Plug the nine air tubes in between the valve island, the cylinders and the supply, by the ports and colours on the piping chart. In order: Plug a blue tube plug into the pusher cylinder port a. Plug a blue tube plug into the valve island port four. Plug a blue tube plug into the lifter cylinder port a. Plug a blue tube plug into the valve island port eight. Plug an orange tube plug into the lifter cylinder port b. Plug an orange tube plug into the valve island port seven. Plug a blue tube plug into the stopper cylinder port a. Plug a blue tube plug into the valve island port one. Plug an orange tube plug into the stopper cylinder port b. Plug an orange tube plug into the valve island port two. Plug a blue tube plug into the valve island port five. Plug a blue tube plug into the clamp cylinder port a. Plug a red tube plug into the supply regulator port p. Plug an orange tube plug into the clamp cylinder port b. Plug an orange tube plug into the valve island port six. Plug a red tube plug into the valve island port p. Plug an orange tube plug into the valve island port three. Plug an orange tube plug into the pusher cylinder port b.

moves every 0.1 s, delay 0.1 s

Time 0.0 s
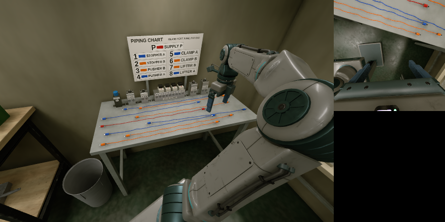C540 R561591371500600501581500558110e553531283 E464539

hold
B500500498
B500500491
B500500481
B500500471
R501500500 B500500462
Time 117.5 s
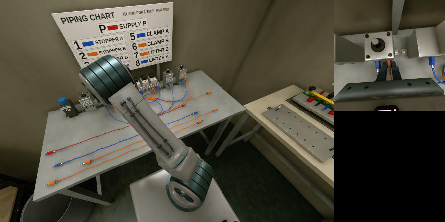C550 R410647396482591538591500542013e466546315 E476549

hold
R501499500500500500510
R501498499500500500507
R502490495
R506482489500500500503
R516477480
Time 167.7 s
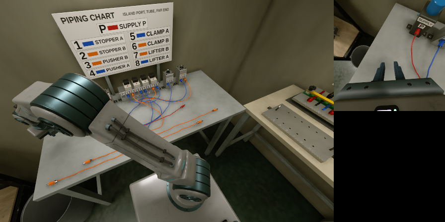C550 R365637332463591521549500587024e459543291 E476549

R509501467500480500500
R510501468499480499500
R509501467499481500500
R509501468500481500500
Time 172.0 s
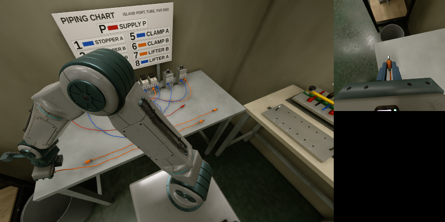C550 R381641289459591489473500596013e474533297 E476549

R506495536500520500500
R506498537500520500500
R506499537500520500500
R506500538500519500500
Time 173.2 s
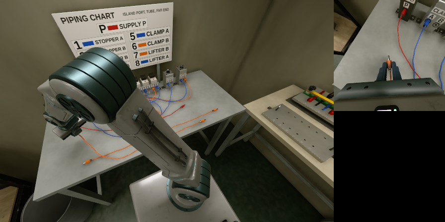C550 R388638335464591523555501584013e474533291 E476549

R505499537500520500500
R505501538500520500500
R504501538501519500500
R503504540501519500500
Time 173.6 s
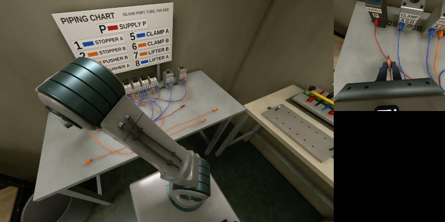C550 R390638350472591532576501565013e468536290 E476549

R501507542500518500500
R498513542500513500500
R495517539500508500500
R493515529
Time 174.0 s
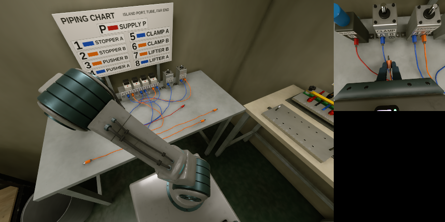C550 R391641367481591537589500545013e459544295 E476549

R494510519
R496504511
R497502507
R498501505
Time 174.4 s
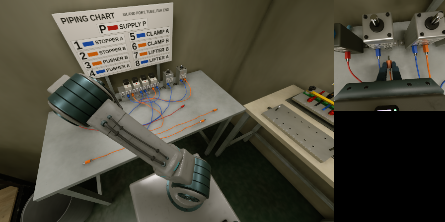C550 R388646377482591538591500542013e455550301 E476549

R499501503
hold
hold
hold
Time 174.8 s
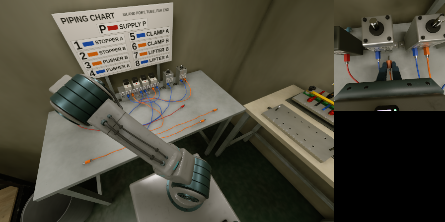C550 R388646378482591538591500542013e455551303 E476549

R498500504
R497500508
R497501508
R498502506
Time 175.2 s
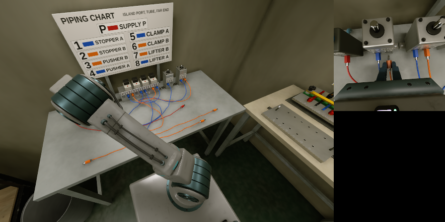C550 R387646380482591538591500542013e454552304 E476549

R498501505
R498501505
R498501505
R498500505
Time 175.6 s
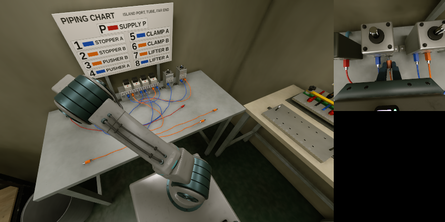C550 R386647382482591538591500542013e454554305 E476549

hold
R498500503500500500500
hold
hold
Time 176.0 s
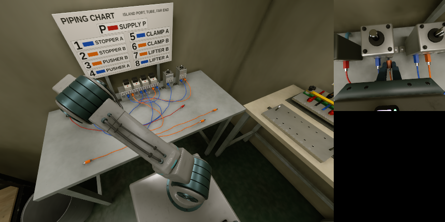C550 R386647383482591538591500542013e453554306 E476549

hold
hold
R498500504
R497500507
R496500509
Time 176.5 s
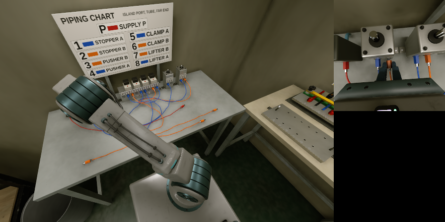C550 R385647384482591538591500542013e453555307 E476549

R495501510
R495501511
R496501509
hold
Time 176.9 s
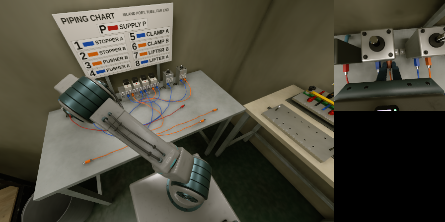C550 R384647385483591537591500542013e452556309 E476549

hold
R498500504
R500500501
R501500499
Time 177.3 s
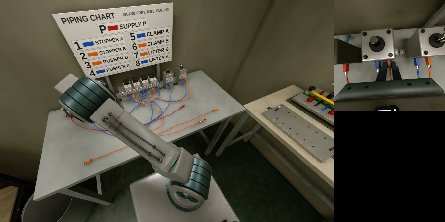C550 R385647385483591537591500542013e452556309 E476549

hold
hold
R501500500500501500510
R501499499500501500507
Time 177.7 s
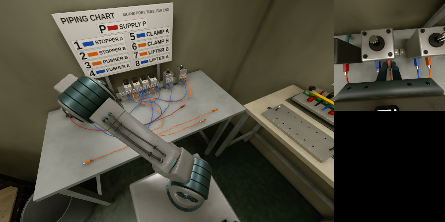C550 R385647385482591538590500543013e453555308 E476549

R502491495
R505483490500500500505
R515477481
R527478474500501500500
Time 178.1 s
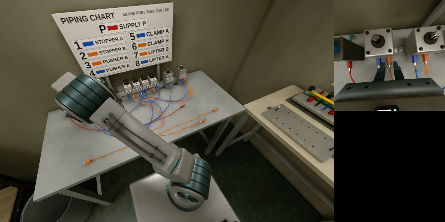C550 R386643382482591538591501542025e454553306 E476549

R539483473500504500500
R547490478500508499500
R553496486500512499500
R556499491500515499500
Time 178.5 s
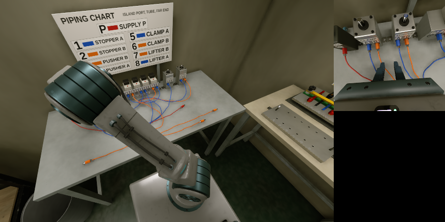C550 R403636372485591539594500535025e464540296 E476549

R558500495500517500500
R558501497500517500500
R558501498500517499500
R558501499500517499500
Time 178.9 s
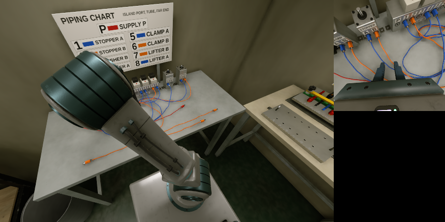C550 R427637370494591542599501512025e473533289 E476549

R557501498500517499500
R557501498500517500500
R557501498500517500500e513493491
R558501498500517499500
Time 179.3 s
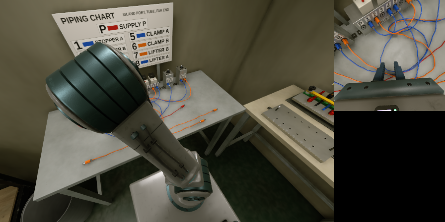C550 R451637369504591542599501488025e480528285 E476549

R557501497500517499500
R557501497500517499500
R557501497500517500500
R557501497500517500500
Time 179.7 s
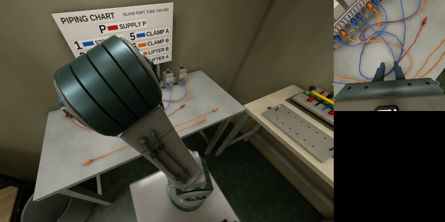C550 R475637368515591540593500464025e485526282 E476549

R557501497500517499500
R557501497499517499500
R556501497499517499500
R557501497500517500500
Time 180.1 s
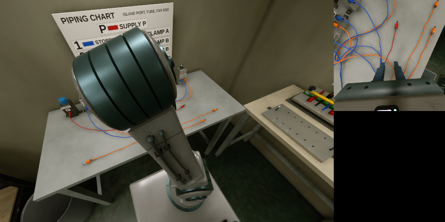C550 R499638367524591534582500443025e491524283 E476549

R557501497500517500500
R557501497500517499500
R556501497500517499500
R556501497500516499500
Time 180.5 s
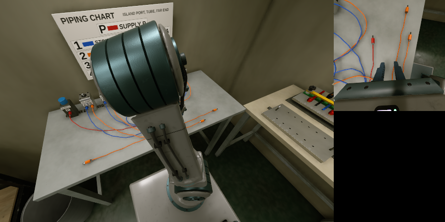C550 R522638365532591527566500425025e494523287 E476549

R556503497500515500500
R555506498500513500500
R548511499500509499500
R538516501500505499500
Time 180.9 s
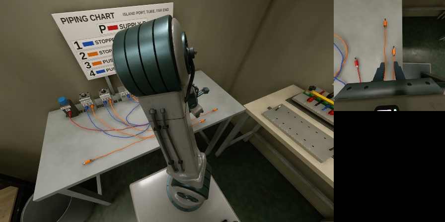C550 R545640364536591520549500413025e497523295 E476549

R524518502
R514515502
R506510501501500500500
R503507501
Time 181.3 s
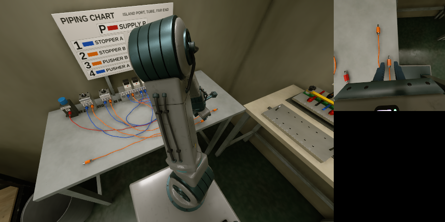C550 R555647365537591519547499412025e500526307 E476549

R501505501
hold
R500501500
hold
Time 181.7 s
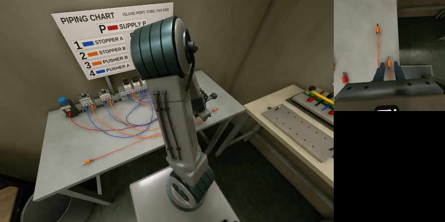C550 R555649365537591520547500411025e500527310 E476549

hold
hold
R500510501500502500500
R500519502500504500500
R500521502
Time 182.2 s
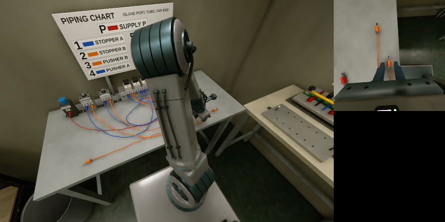C550 R555651366538591519545500411025e500527312 E476549

R500515500
R500510499
R500506500
R500503501
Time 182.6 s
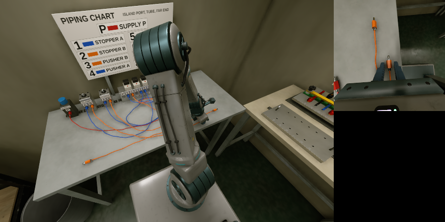C550 R555657366538591518543500410025e499531319 E476549

hold
hold
R500500500500500500475
hold
hold
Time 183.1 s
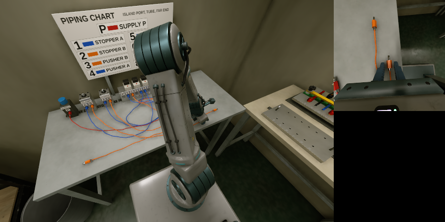C550 R555658366538591519543500410025e499531319 E476549

hold
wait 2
R497488498
R493474498500499500500
R485464499500494500500
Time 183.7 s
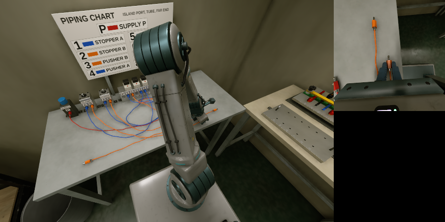C550 R555656365538591519543500410013e498531317 E476549

R479462503499488500500
R474469508499483500500
R471479513500481499500
R469489517500481499500
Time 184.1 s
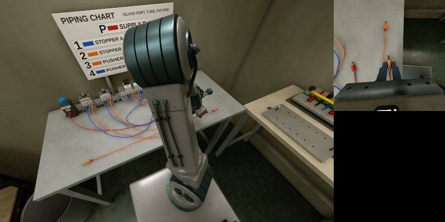C550 R547641367534591524557500418013e500524300 E476549

R468495519500480500500
R468498520500480501500
R468499520500480501500
R468499520500481500500
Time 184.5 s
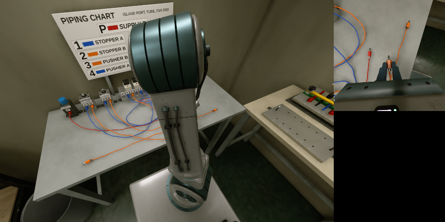C550 R534638374527591532577500437013e503522296 E476549

R468500519501481500500
R468500520501480501500
R468499520500480501500
R468499520500480500500
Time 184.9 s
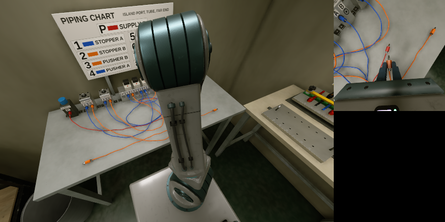C550 R520638382517590539592500461013e504522298 E476549

R467499519500480500500
R468499519500481501500
R469499520500481501500
R468500520500480501500
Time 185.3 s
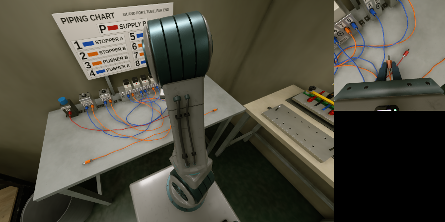C550 R507638391506591542599500488013e506523303 E476549

R467500519500480500500
R468500519500481500500
R468501521500481501500
R468504524501480501500
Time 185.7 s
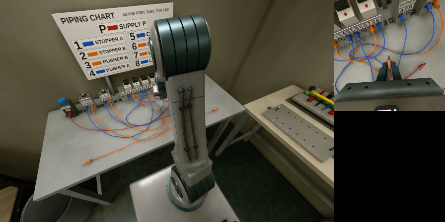C550 R493638399494591542599499516013e507525310 E476549

R467507526501481501500
R469513527500487500500
R473516528500493500500
R481514523
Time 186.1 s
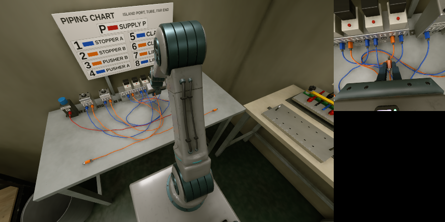C550 R480641409483591539592500540013e508531322 E476549

R489509517
R495505510
R497503507
R498502504
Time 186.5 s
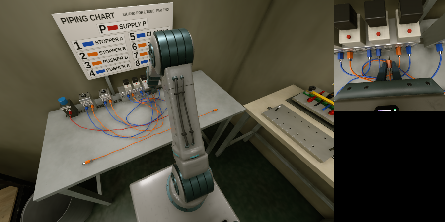C550 R474646417482590539591500542013e504536329 E476549

hold
R500500501
hold
hold
hold
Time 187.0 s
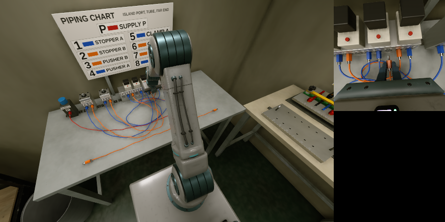C550 R474646418482590539591500542013e504537330 E476549

hold
R499499504
R497499508
R497501508
R498502506
R498502505
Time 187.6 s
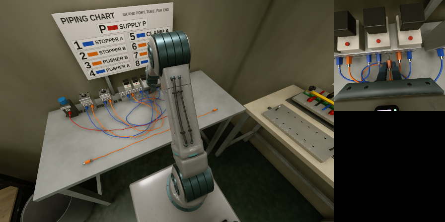C550 R473646421482590539591500542013e503538332 E476549

R498501505
R498501505
R498500505
hold
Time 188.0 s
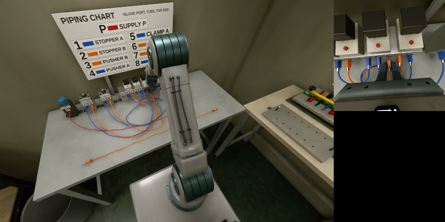C550 R472647423482590539591500542013e503539333 E476549

R499500503
hold
hold
R497500506
R496500509
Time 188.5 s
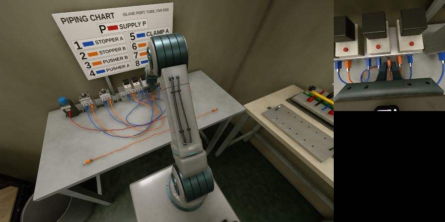C550 R472647423482591538591500542013e502540334 E476549

R495500510
R495500510
R495500511
R496500508
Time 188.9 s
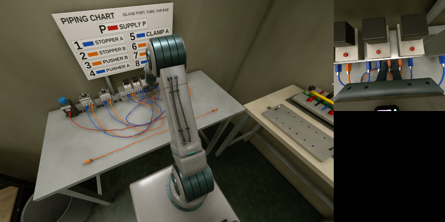C550 R471647425483591537591500542013e501541336 E476549

R496500508
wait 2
R498500504
R500500501
R500500499
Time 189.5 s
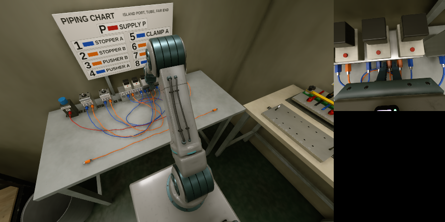C550 R471647426483591537591500542013e501541336 E476549

hold
R500500499
hold
hold
R500500500500500500510
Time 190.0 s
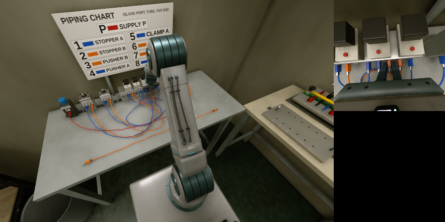C550 R471647425482590539591500542013e502541335 E476549

R500498499500500500507
R502490496
R506482490500500500504
R516478481500503500500
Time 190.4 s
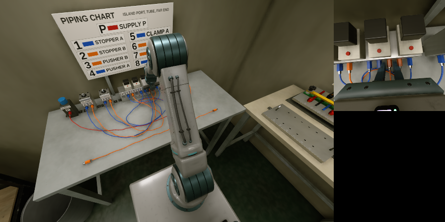C550 R471644424482590539591500542023e502540334 E476549

R524480475500507500500
R526486476500512500500
R525492481499517500500
R524497486499520500500
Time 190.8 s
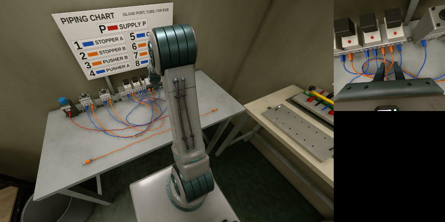C550 R481637415487590541595500530024e505532323 E476549

R524498487500520500500
R524499487500520499500
R525500488500519499500
R525501489500519499500
